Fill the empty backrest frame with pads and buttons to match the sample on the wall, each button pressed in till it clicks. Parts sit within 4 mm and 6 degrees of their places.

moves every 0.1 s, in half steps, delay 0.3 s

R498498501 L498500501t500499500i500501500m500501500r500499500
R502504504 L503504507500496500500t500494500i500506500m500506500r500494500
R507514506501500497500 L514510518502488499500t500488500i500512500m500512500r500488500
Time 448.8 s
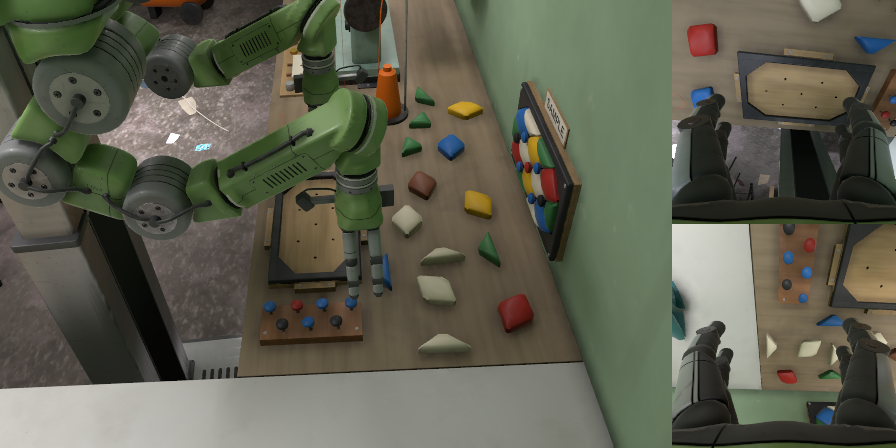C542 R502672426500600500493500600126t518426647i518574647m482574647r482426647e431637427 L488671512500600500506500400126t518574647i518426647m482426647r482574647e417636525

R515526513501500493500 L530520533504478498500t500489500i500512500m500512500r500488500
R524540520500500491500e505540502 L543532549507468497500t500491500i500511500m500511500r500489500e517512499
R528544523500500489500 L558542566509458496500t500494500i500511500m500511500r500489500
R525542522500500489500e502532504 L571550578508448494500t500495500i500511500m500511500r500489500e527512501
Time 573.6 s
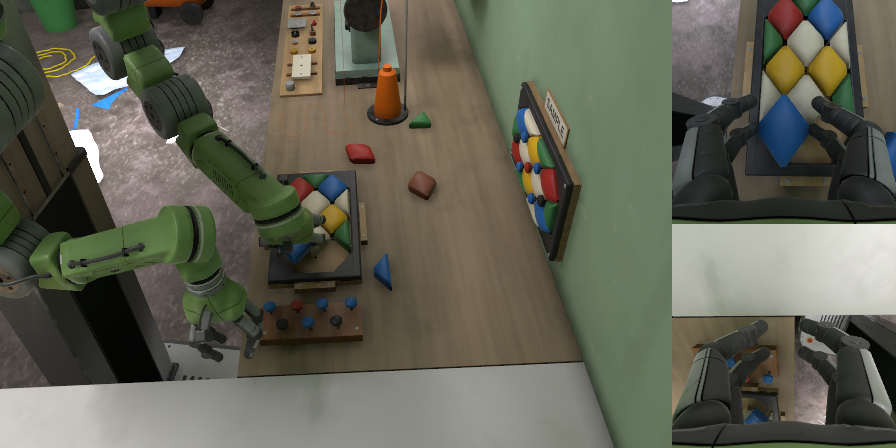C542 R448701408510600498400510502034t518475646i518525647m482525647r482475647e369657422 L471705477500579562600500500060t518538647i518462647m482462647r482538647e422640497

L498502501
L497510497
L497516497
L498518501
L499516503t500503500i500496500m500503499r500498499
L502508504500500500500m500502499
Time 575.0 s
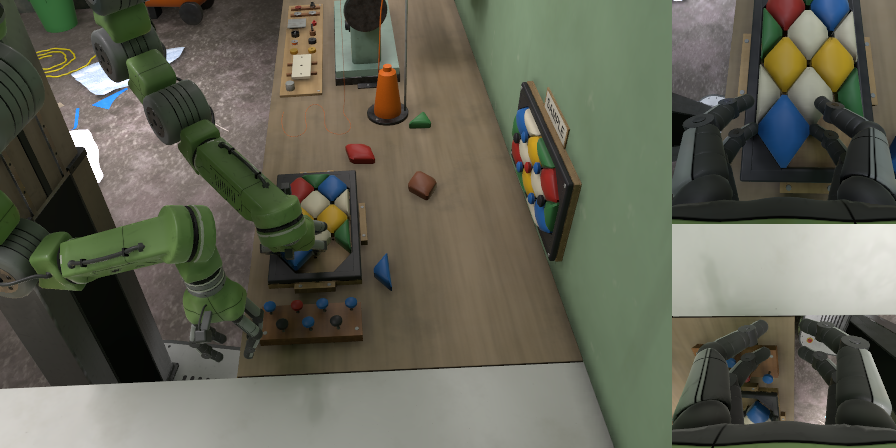C542 R448701408510600498400510502034t518475646i518525647m482525647r482475647e369657422 L471710477500579562600500500067t518541646i518459647m482461646r482539646e423643496

Lm500498501
hold
Lr500501500
L501492502r500501500
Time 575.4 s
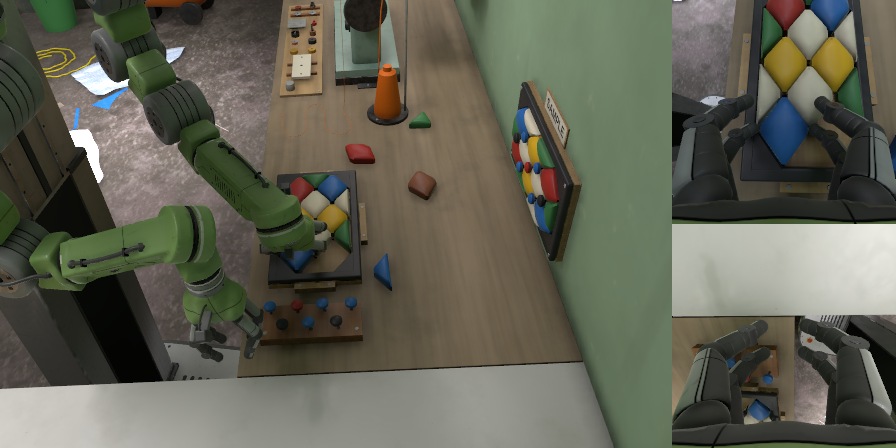C542 R448701408510600498400510502034t518475646i518525647m482525647r482475647e369657422 L471710477500579562600500500067t518541646i518459647m482460646r482540647e423643496

L502478505499498498500
L510470517494494496500t500504500i500496500m500497500r500505500
L523474538487488495500r500504500
L537480560481482491500
L549488577475476489500
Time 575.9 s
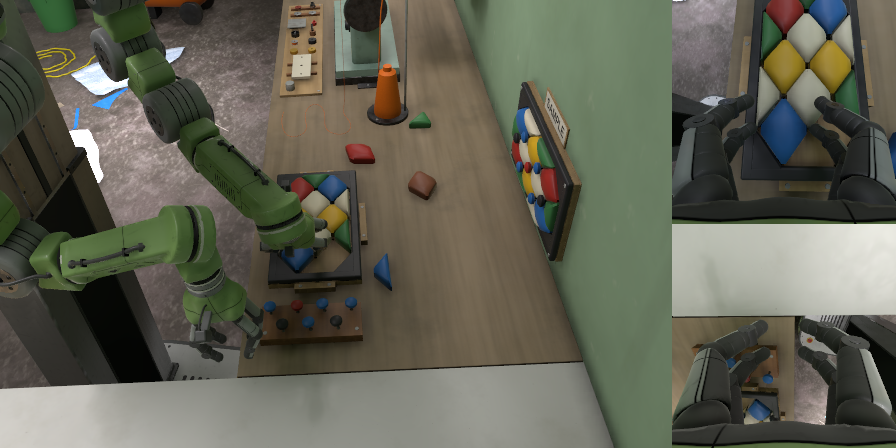C542 R448701408510600498400510502034t518475646i518525647m482525647r482475647e369657422 L471708477500579562600499500067t518541647i518459647m482458647r482541647e423642497

L553492586474472490500r500501500
L556496587474470490500
L556496587474470492500
L557498589475472493500
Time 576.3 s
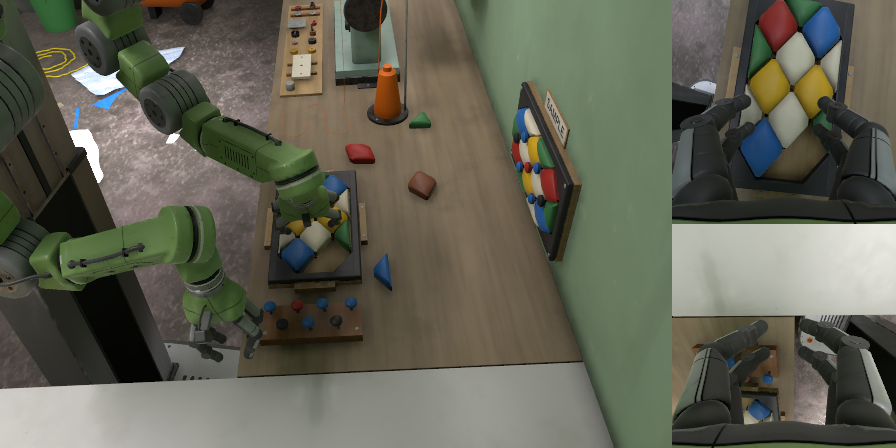C542 R448701408510600498400510502034t518475646i518525647m482525647r482475647e369657422 L479704489498587549599495514074t518545646i518455647m482456647r482544647e420643505

L555500594478474494500
L550500603481478495500
L540502611481482495500
L533504614482486493500
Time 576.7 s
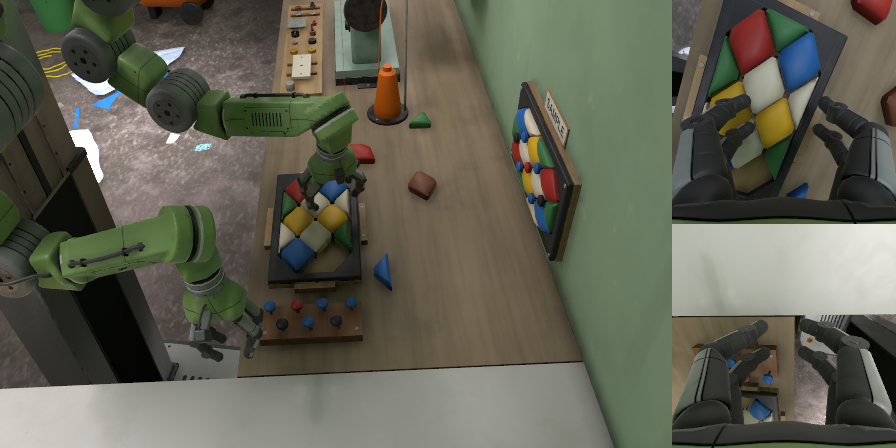C542 R448701408510600498400510502034t518475646i518525647m482525647r482475647e369657422 L491703507494595529593495537074t518545647i518455647m482456647r482545647e421646511

L530506618482482488500e524500535
L531506615480474485500e525500541
L530508603481470482500e525502541
L526510583482472484500e521504539
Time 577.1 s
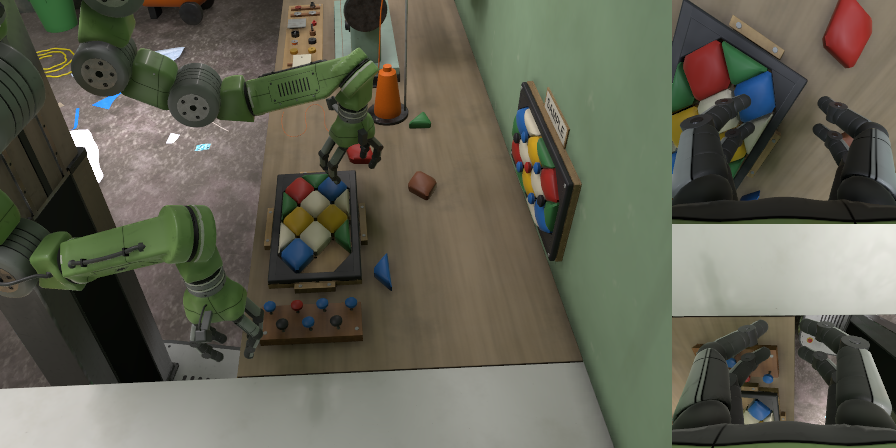C542 R448701408510600498400510502034t518475646i518525647m482525647r482475647e369657422 L501704531494599513586499551074t518545647i518455647m482456647r482545647e428647517

Re502502499 L518510560486476489500e516506530
L512510536492484492500
L506508519496492495500
L501504508498496496500
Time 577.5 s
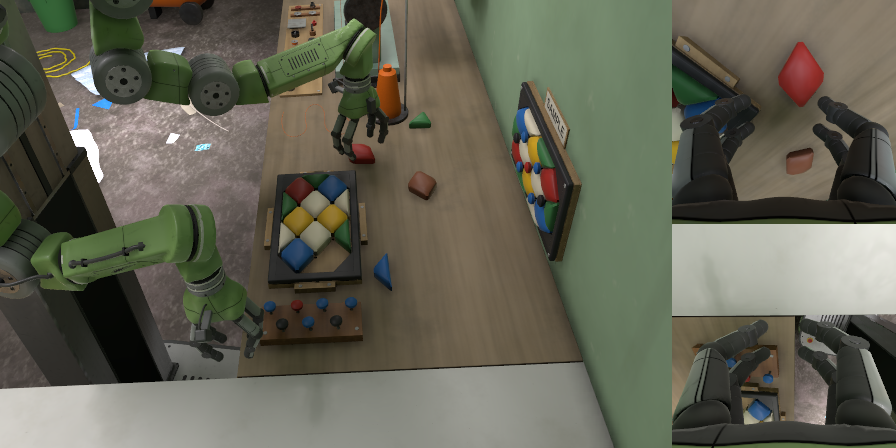C542 R448700408510599498401510502034t518475646i518525647m482525647r482475647e369658422 L508706553504600497574500568074t518545647i518455647m482456647r482545647e434647526

L498502501
hold
hold
hold
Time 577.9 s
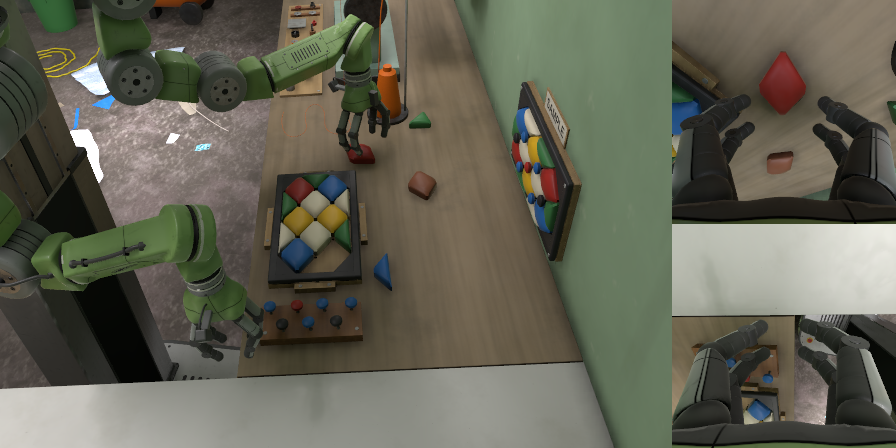C542 R448701408510600498400510502034t518475646i518525647m482525647r482475647e369658422 L510708559508599492568500573074t518545647i518455647m482456647r482545647e436648529

hold
hold
L498498496
hold
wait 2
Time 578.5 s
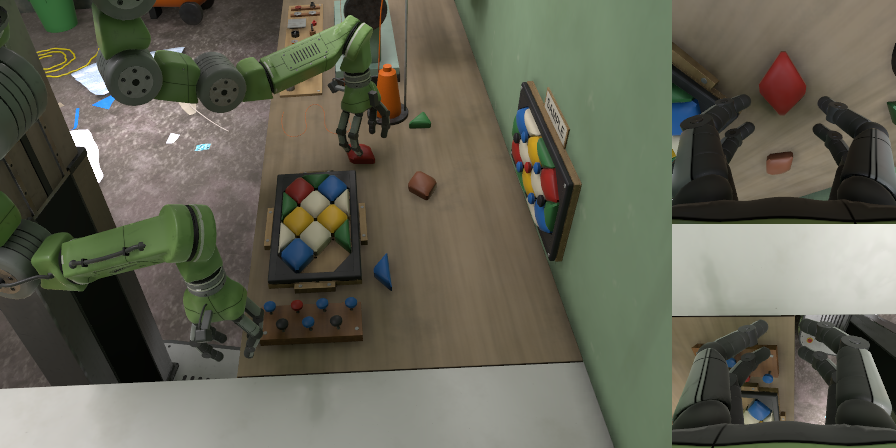C542 R448701408510600498400510502034t518475646i518525647m482525647r482475647e369658422 L510709558508599493568500574074t518545647i518455647m482456647r482545647e436648529

L497510499
L498524496
L498532496500502500500
L497534497t500497500i500503500m500502500r500497500
L497526497t500495500i500505500m500505500r500495500
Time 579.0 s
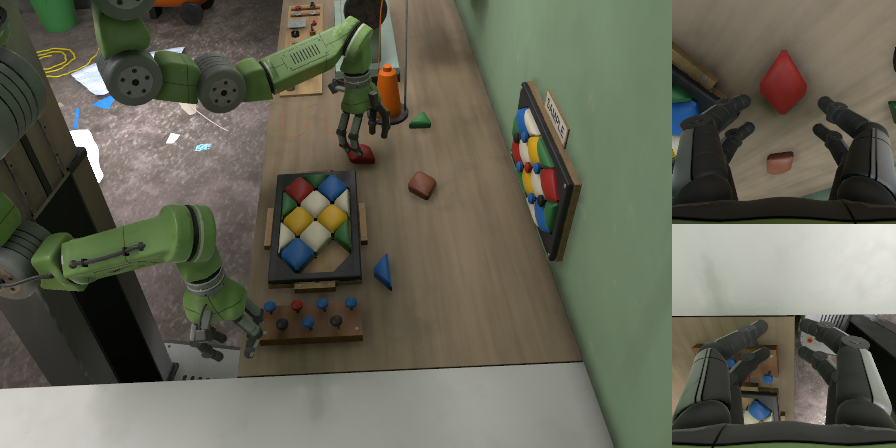C542 R448701408510600498400510502034t518475646i518525647m482525647r482475647e369658422 L510710558508599493568500573074t518545647i518455647m482456647r482545647e435649529

L497516499t500495500
L498508501t500495500i500505500m500505500r500495500
Lt500499500i500501500m500501500r500499500
Lt500496499i500506499m500506499r500494499
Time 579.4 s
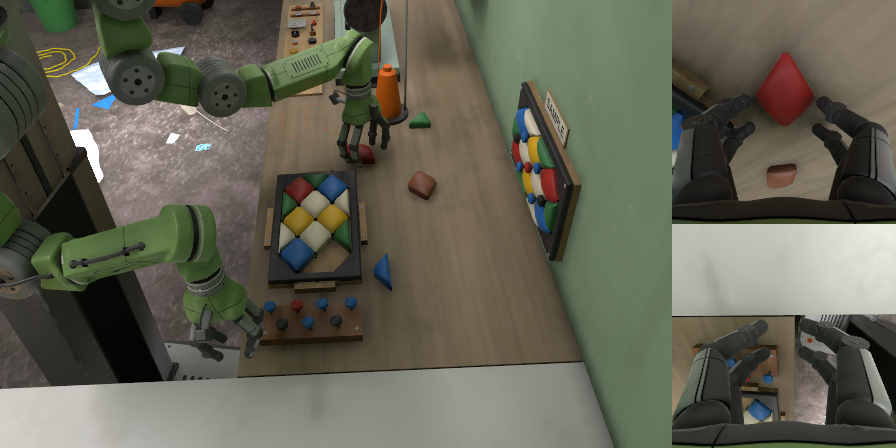C542 R448701408510600498400510502034t518475646i518525647m482525647r482475647e369658422 L510717557508599492568500573070t518543647i518457647m482457647r482543647e436651529

Lt500494499i500509499m500509499r500491499
hold
Lt500493500i500509499m500506499r500493500
hold
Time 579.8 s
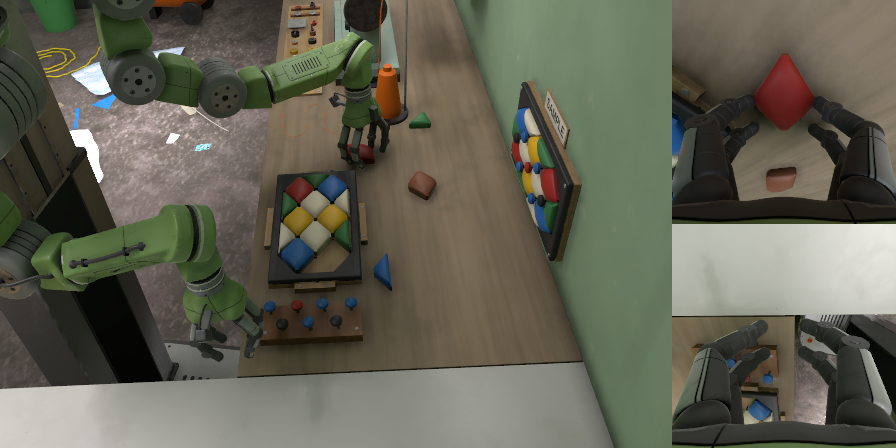C542 R448701408510600498400510502034t518475646i518525647m482525647r482475647e369658422 L510718558508599493568500573062t518539646i518461646m482463646r482537646e436651529

L499488498t500495500i500507499m500501500r500500501
L498476496i500506500m500498501r500503501
L494460487501502502500t500496500i500505500m500497501r500504500
L491448469502506504500t500497500i500504500m500497501
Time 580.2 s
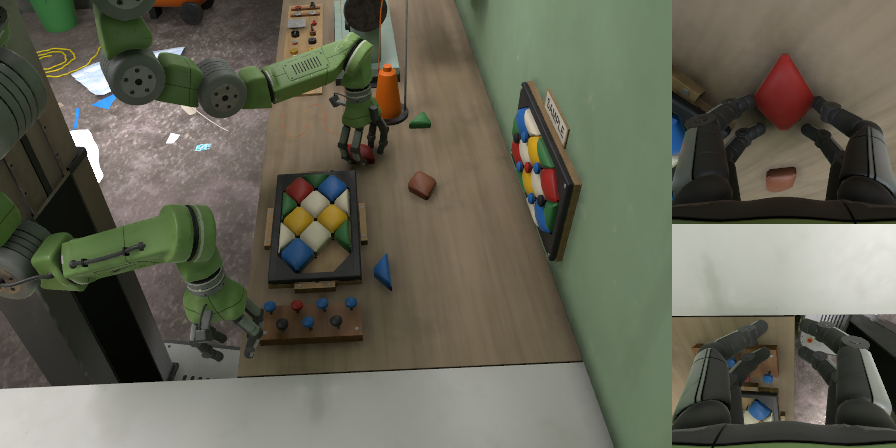C542 R448701408510600498400510502034t518475646i518525647m482525647r482475647e369658422 L510718558508599493568500573060t518538647i518462646m482470645r482529646e436651529

L484450435501514508500m500497500r500503500
L477462403501520513500i500504500
L475474389502522514500t500498500m500498500
L473482385500522515500r500501500
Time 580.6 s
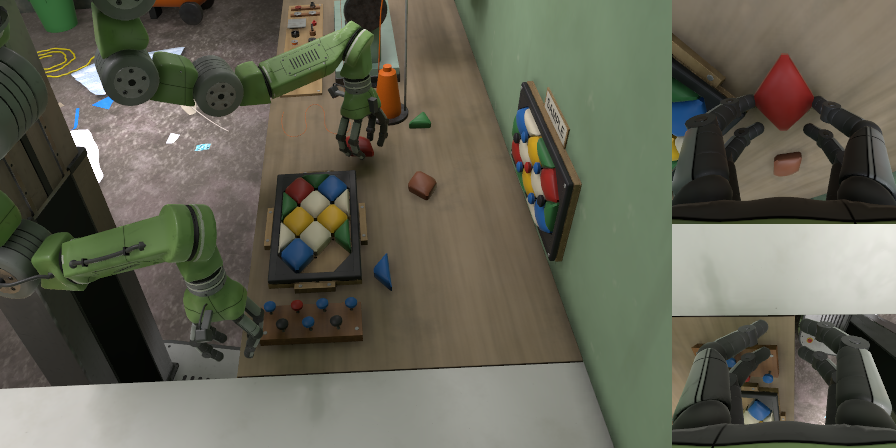C542 R448701408510600498400510502034t518475646i518525647m482525647r482475647e369658422 L509709553506600493571500571061t518538647i518461647m482467647r482533646e434649527

L474488387499516518500i500504500
L475490389497512519500t500497499i500505499m500501500r500499500
L474494387495518518500t500495499i500506499m500502500r500498500
L471498386493526514500i500507499m500503499r500497499
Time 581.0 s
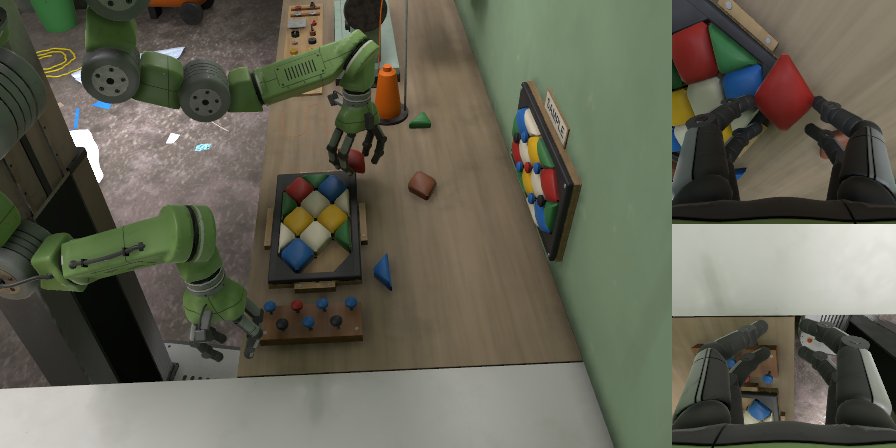C542 R448701408510600498400510502034t518475646i518525647m482525647r482475647e369658422 L503703529495600495580507559061t518538647i518461647m482465646r482535647e431647520

L469502385492536501500
L466506384489542490500i500506500m500501500r500499500e464506479
Re500496500 L467508386488544483500t500496500i500505500m500499501r500501501e458514484
Re500496500 L469508389488544479500t500497500i500504500m500498501r500502501e459520487
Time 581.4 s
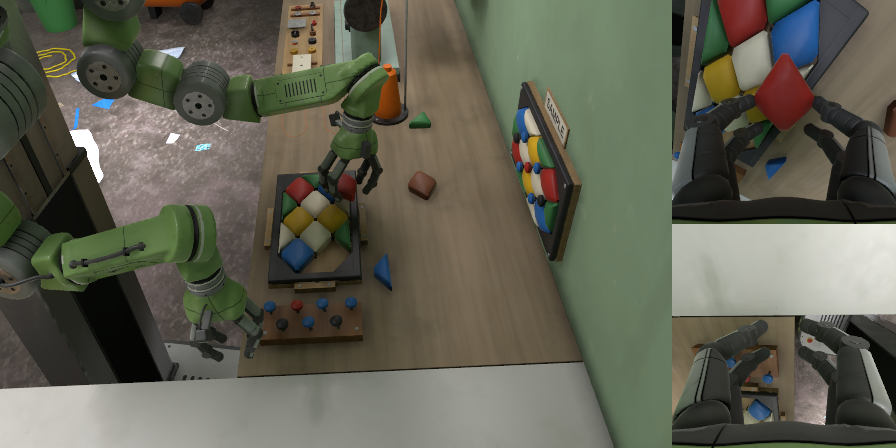C542 R449701408510600498400510502034t518475646i518525647m482525647r482475647e369658422 L498703504484599494588517545061t518538647i518462647m482468646r482533646e432645514

L473510405492538482500m500498500r500502500
L480510426494530485500
L485512452495520489500t500498500i500504500m500498500
L490510472497512493500r500501500
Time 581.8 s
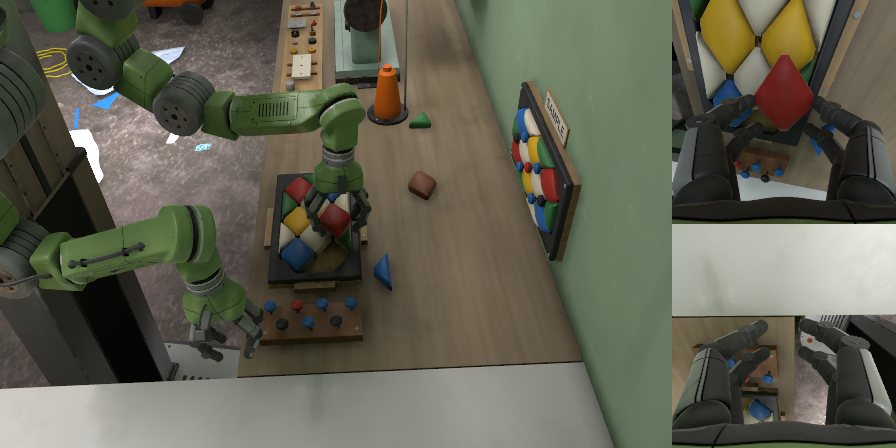C542 R448701408510600498400510502034t518475646i518525647m482525647r482475647e369658422 L491704480494599492599507513061t518538647i518461647m482467647r482533647e423648510

L494506485m500499500
L498502495t500495499i500506499m500503500r500498500
Lt500494499i500508499m500505500r500496500
L500500500t500493499i500509499m500505499r500495499
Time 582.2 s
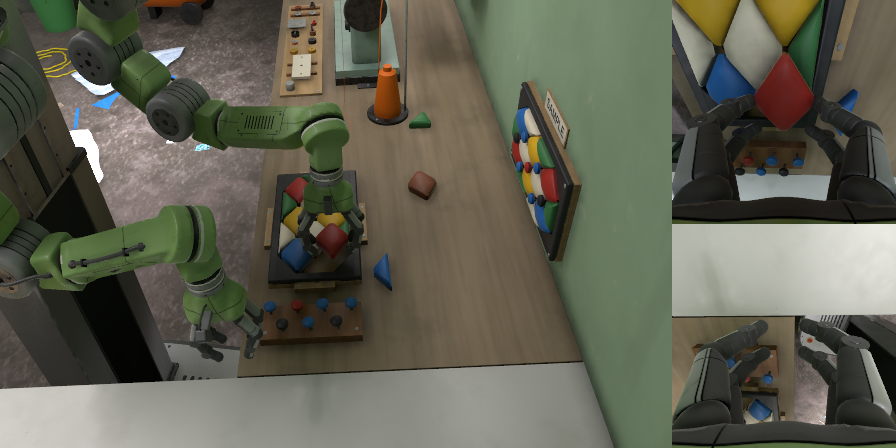C542 R448701408510600498400510502034t518475646i518525647m482525647r482475647e369658422 L489707470500600490600500500061t518538647i518461647m482465647r482534646e420650509

Lt500495499i500507499m500502499r500498499
L498500501t500496499i500506499m500499500r500501500
Lt500497499i500505499m500497500
Lt500497500r500503501
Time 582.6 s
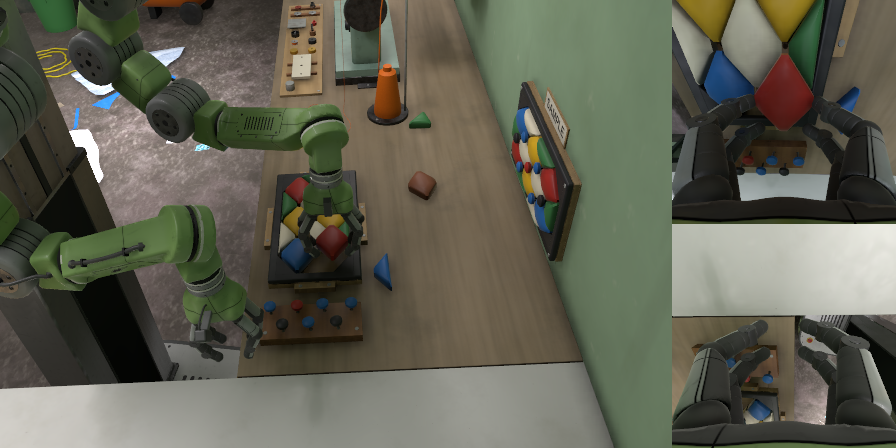C542 R448701408510600498400510502034t518475646i518525647m482525647r482475647e369658422 L489707469500599490600500500060t518537647i518462647m482469646r482531646e420651509

Lt500497500i500504499m500497500
Li500504500r500502500
Lt500497500i500503500r500502500
L499500503
Lt500496500i500506500m500501501r500499500
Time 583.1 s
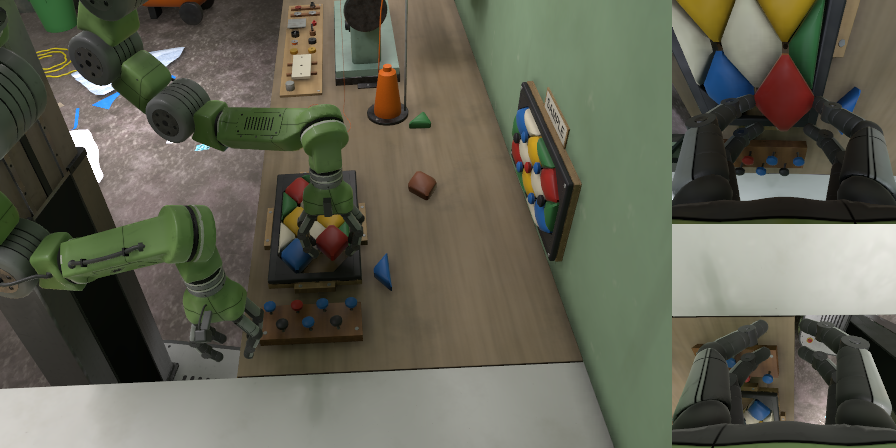C542 R448701408510600498400510502034t518475646i518525647m482525647r482475647e369658422 L489707469500599490600500500061t518538647i518461647m482467646r482533646e420651509

Lt500495499i500508499m500503500r500497499
hold
Lt500496499i500506499m500501500r500499500
L497502499497502499500t500497500i500505500m500499500r500501501
L498508495496502500500i500504500m500498500r500502501
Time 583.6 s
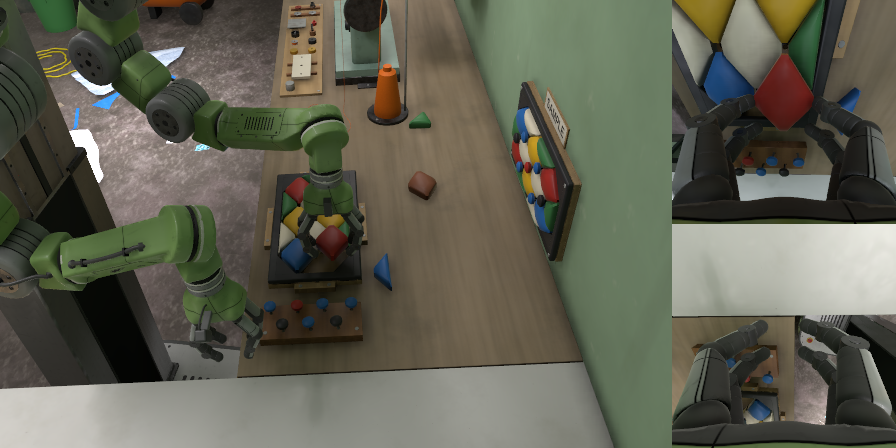C542 R448701408510600498400510502034t518475646i518525647m482525647r482475647e369658422 L489707470500599490600500500061t518538647i518461647m482467646r482534646e420651509

L498512495496502500500t500497500m500498500r500502500
L499512498i500504500m500498500
L499510503t500499500i500502500m500499500
L497508503t500501500i500501500m500501500r500499500
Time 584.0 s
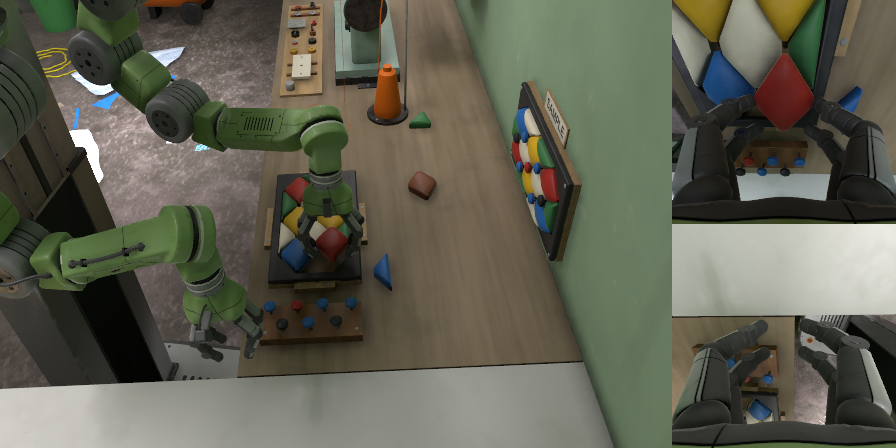C542 R448701408510600498400510502034t518475646i518525647m482525647r482475647e369658422 L489708469500599488600500499061t518538647i518461647m482467646r482533646e420651509

Li500499500m500501500r500500501
L498500501t500502500i500498500m500499500r500501500
Lt500502500i500497500m500497500r500503500
Lt500503500i500497500m500496500r500503500
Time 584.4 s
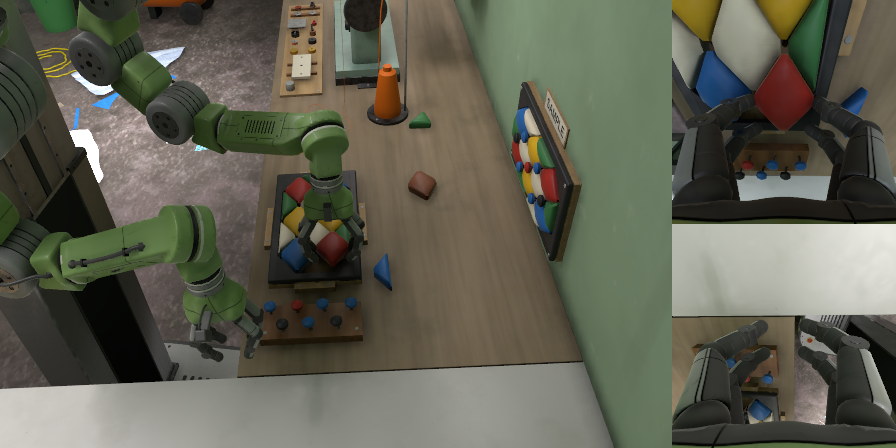C542 R448701408510600498400510502034t518475646i518525647m482525647r482475647e369658422 L489711469500599487600500498062t518539647i518461647m482466646r482534646e419652510

Lt500501500i500499500m500494500r500506500
Li500501500
hold
hold
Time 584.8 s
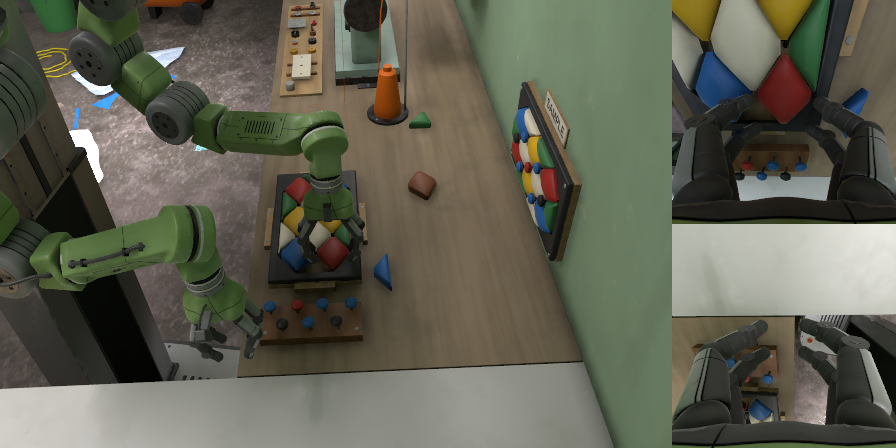C542 R448701408510600498400510502034t518475646i518525647m482525647r482475647e369658422 L489711469500599487600500498067t518541647i518458647m482464646r482536646e419652510

L499482503m500499500
L501466508t500497499i500503499m500503500r500497500
L515464533505506498500t500495499i500505499m500505500r500495500
L528468560508510494500t500495500i500505500
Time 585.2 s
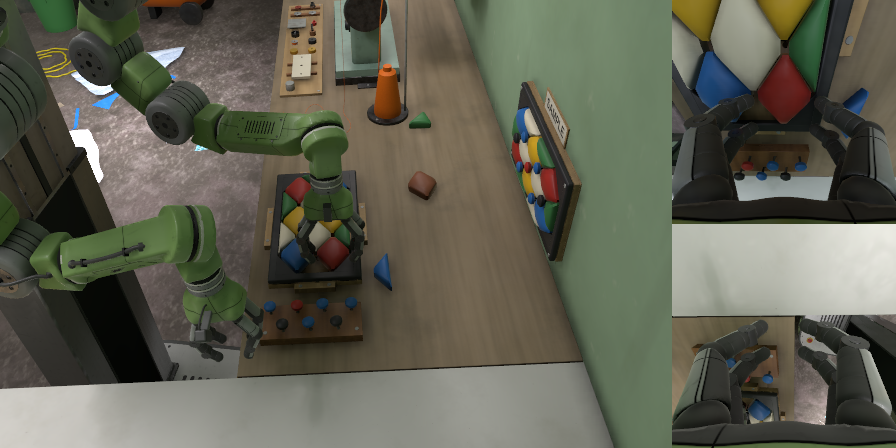C542 R448701408510600498400510502034t518475646i518525647m482525647r482475647e369658422 L489711469500599487600500498067t518541647i518459647m482460646r482541646e419652510

L542478586510514493500t500498500i500503500
L551490606513516490500t500495500i500508499m500508499r500492499
L555496614515518489500t500499500i500502500m500502500r500498500
L555498614517518490500t500495499i500507499m500507499r500493499
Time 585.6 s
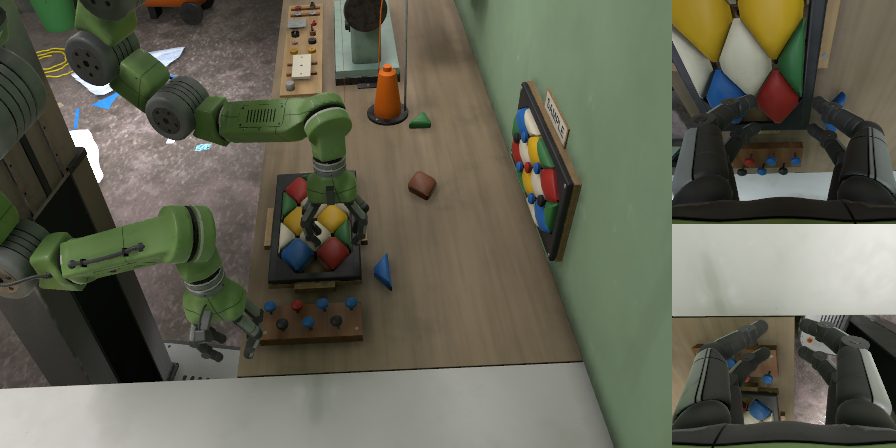C542 R448701408510600498400510502034t518475646i518525647m482525647r482475647e369658422 L492704476502599490600498494059t518537646i518463646m482464646r482537646e420649510

L555496614517518490500t500501501i500497501m500497501r500503501
L555498614517518490500
L555498614519518489500t500502501
L555498615520518491500e534488518
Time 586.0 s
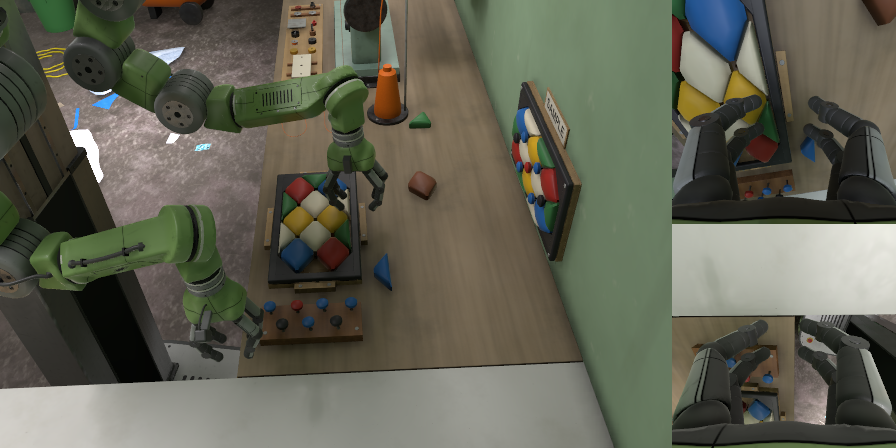C542 R448701408510600498400510502034t518475646i518525647m482525647r482475647e369658422 L504702500508600499598492481051t518534646i518468646m482468646r482532646e424648513

L557496615518518492500
L556496613518518492500
L555498614520516491500
L555498614520516491500
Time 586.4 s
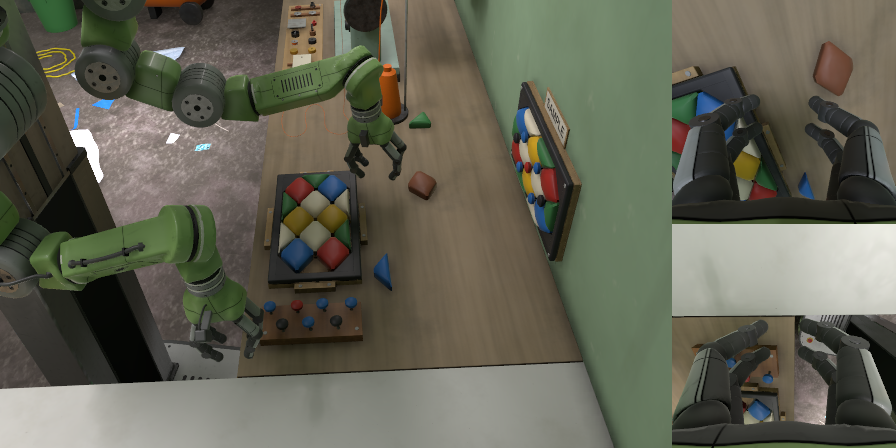C542 R448701408510600498400510502034t518475646i518525647m482525647r482475647e369657422 L517702526514598510594490467054t518535647i518465647m482466647r482535647e431646516

L555498614520518491500
L555496614518518492500
L554496612519516494500
L556498611521516493500
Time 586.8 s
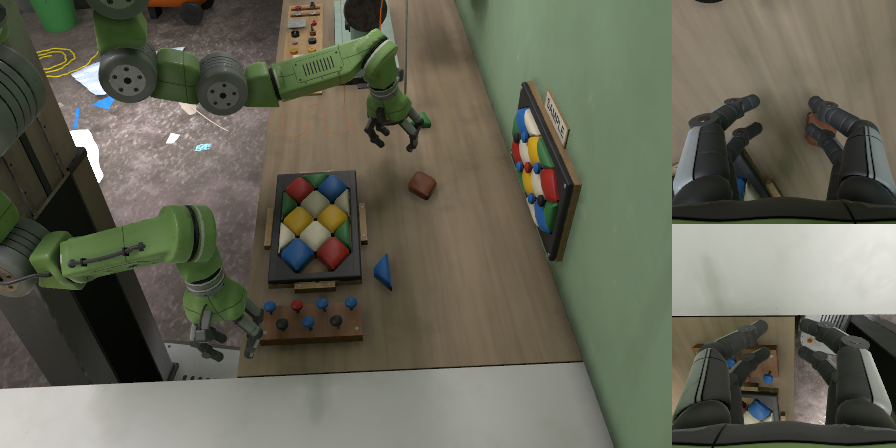C542 R448701408510600498400510502034t518475646i518525647m482525647r482475647e369657422 L530702551521596521588491453054t518535647i518465647m482465647r482535647e441644522

L552500604519516494500
L546502594517514495500
L533510571515510495500
L522516545511508495500
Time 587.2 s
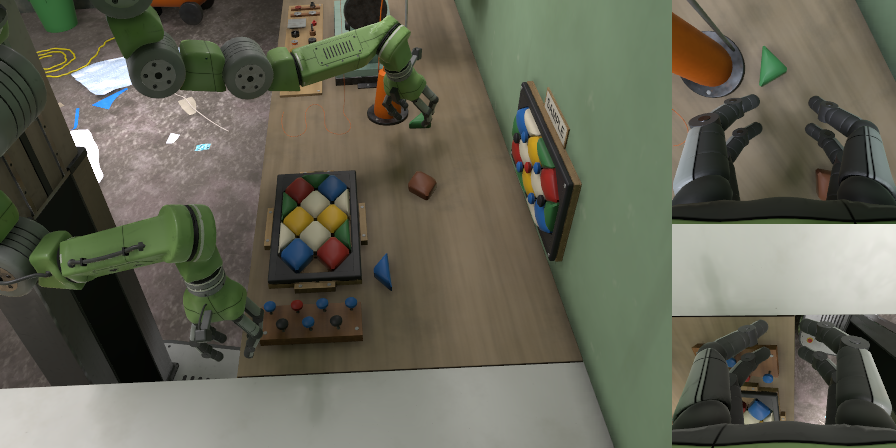C542 R448701408510600498400510502034t518475646i518525647m482525647r482475647e369657422 L542702576527591530581495442054t518535647i518465647m482465647r482535647e452641531

R497500499 L512516521
L504514505
L500510500502500499500
L500502500
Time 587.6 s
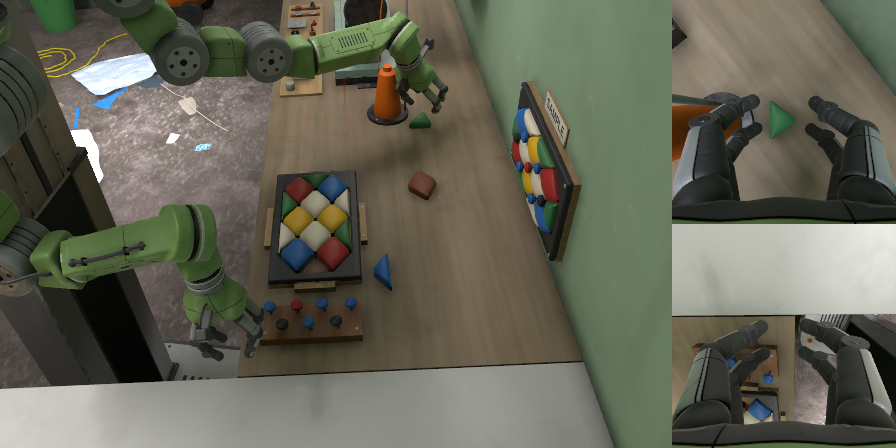C542 R449701408510600498400510502034t518475646i518525647m482525647r482475647e369657422 L550704593532587537576500435054t518535647i518465647m482465647r482535647e460638539

hold
hold
hold
hold
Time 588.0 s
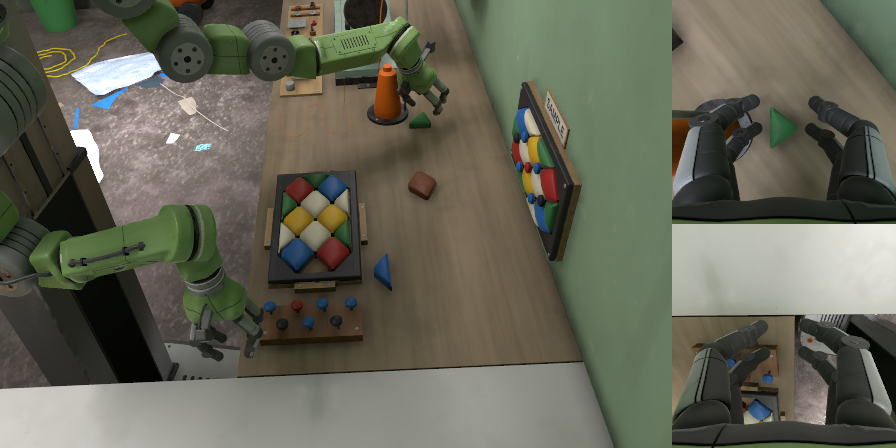C542 R448701408510600498400510502034t518475646i518525647m482525647r482475647e369657422 L551707594532587538575500434054t518535647i518465647m482465647r482535647e461638539

hold
L498498496
L498496495
L497496497
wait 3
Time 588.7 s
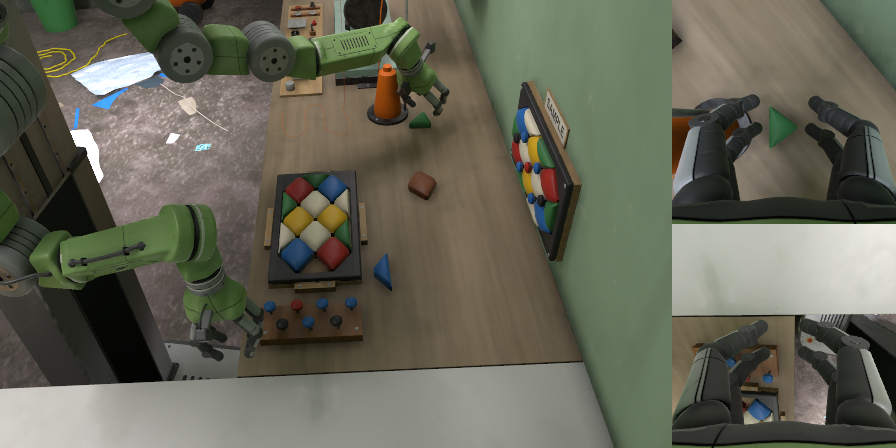C542 R448701408510600498400510502034t518475646i518525647m482525647r482475647e369657422 L551707594532587538575500434054t518535647i518465647m482465647r482535647e461638539

L497510497500498500500
L494524496
L495532498
L497534499t500497500i500503500m500503500r500497500
L497526499501498497500t500494500i500505500m500505500r500495500
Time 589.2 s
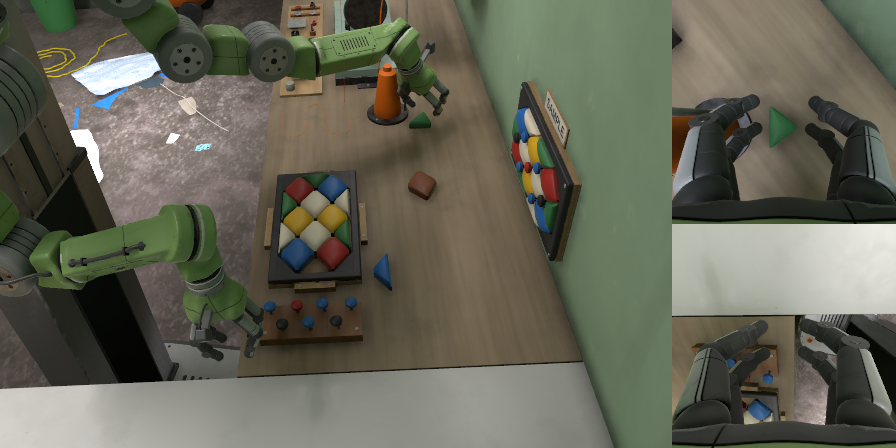C542 R448701408510600498400510502034t518475646i518525647m482525647r482475647e369657422 L550708594532587538576500435054t518535647i518465647m482465647r482535647e461639539

L497516497i500505500m500505500r500495500
L497506499500500500500t500494500i500506500m500505500r500494500
Lt500498499i500502499m500502499r500497499
Lt500494498i500508498m500508498r500492498
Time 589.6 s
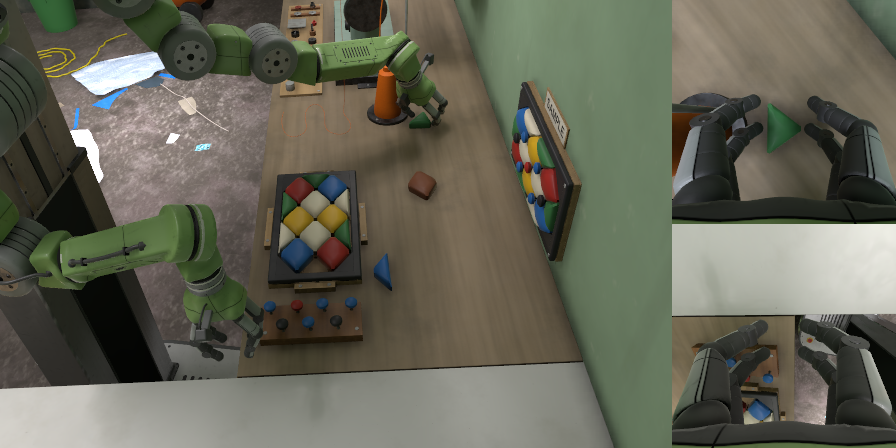C542 R449701408510600498400510502034t518475646i518525647m482525647r482475647e369657422 L550715594532587538576500436050t518532647i518467647m482467647r482533647e462640539

L499498498t500494498i500508498m500508498r500492498
Lt500495499m500508499r500492498
hold
Lt500506501i500495501m500501500r500499500
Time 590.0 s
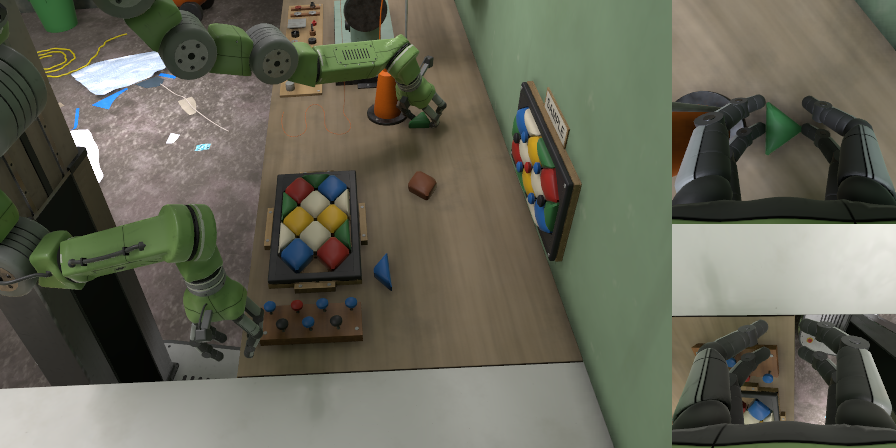C542 R448701408510600498400510502034t518475646i518525647m482525647r482475647e369657422 L550716594532587538576500436039t518527646i518472646m482471646r482529647e462640540

L497492499m500501500
L497484499t500505501
L497468499i500497501r500498500
L497452497m500502500
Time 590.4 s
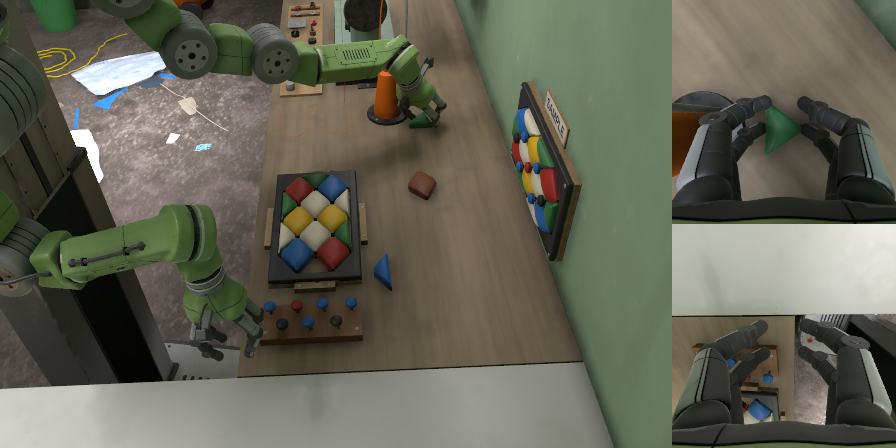C542 R448701408510600498400510502034t518475646i518525647m482525647r482475647e369657422 L550717594532587538576500436029t518523645i518478645m482471647r482528646e462640540

L487440480496492500500
L474432457489480500500m500503500r500497500
L460448428483466501500
L445472404478452501500
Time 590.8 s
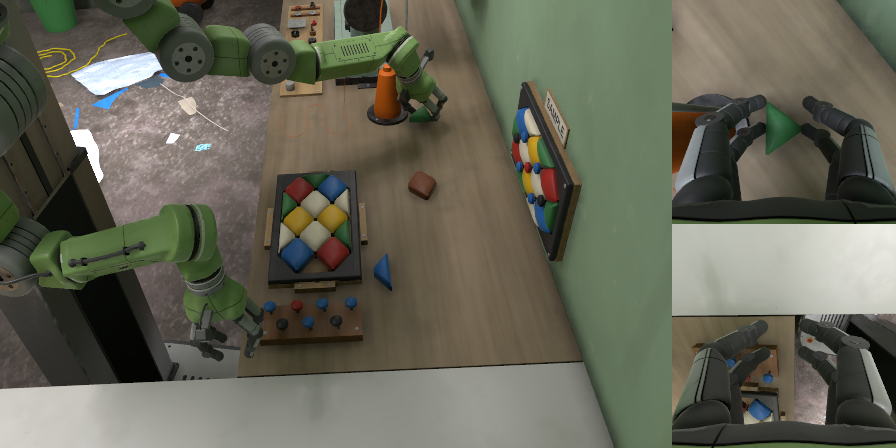C542 R449701408510600498400510502034t518475646i518525647m482525647r482475647e369657422 L550710593532587538576500435040t518528646i518472646m482471647r482529647e461640539

L436490390477446503500
Re500502500 L436496389478442505500m500503499r500496499e472500457
L435500387481440506500m500504499
L435500387484440507500
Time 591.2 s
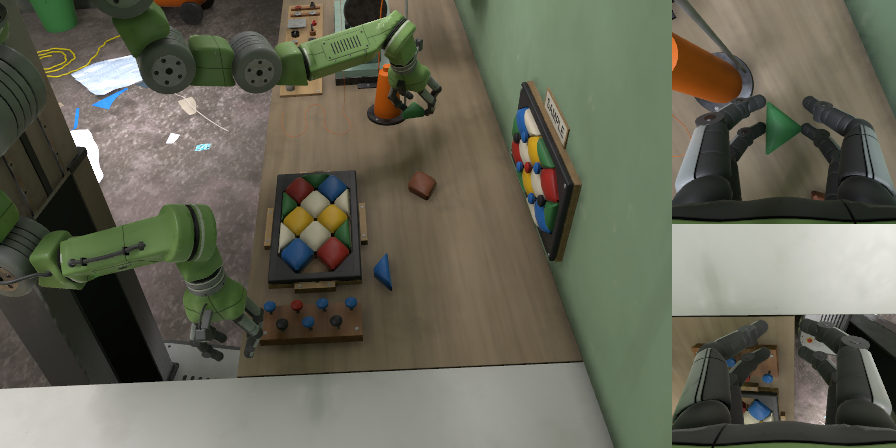C542 R448701408510600498400510502034t518475646i518525647m482525647r482475647e369657422 L542700579524591534589493456040t518528646i518472647m482471647r482529647e453641532

L434502385484440509500
L434500385487440510500r500496499
L434500385490440511500
L435500387492438512500m500505499
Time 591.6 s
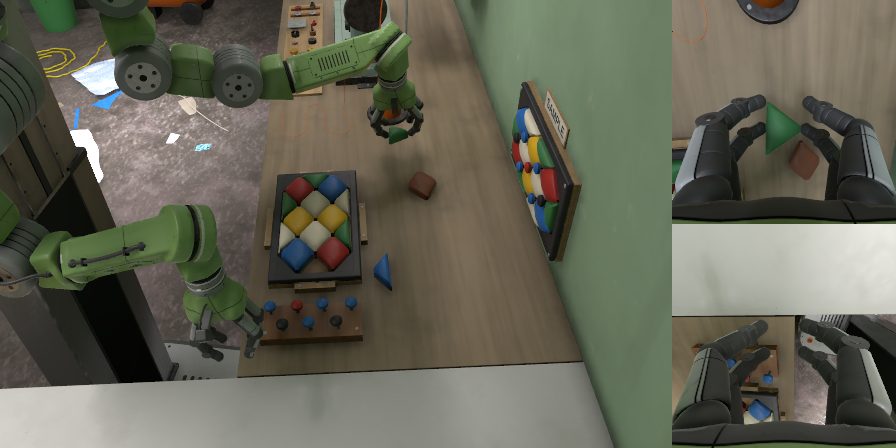C542 R448701408510600498400510502034t518475646i518525647m482525647r482475647e369657422 L527700554508596528600492499040t518528646i518472647m482471647r482529647e446642522

L435500387495438513500
L435500387496438515500
L435500387498440516500r500495499
L435502387503440516500
